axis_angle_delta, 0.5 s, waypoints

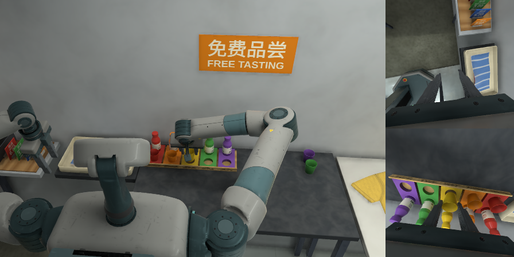R 658 -93 72, 50 -1 -87, 1 100 -1, 45. L 438 400 189, 18 0 -98, 98 -1 18, 59. Base. Camera -409 -211 1076, 77 7 -63, 8 -100 -1

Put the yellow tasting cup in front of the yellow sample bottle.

right position: 0.0 -0.1 -0.5; rotation: -0.27 -0.21 -0.94 0.2; gripper: 4.4
left position: 0.0 -0.1 0.0; rotation: 0.42 -0.90 -0.06 0.6
base: 0.0 0.0 0.0
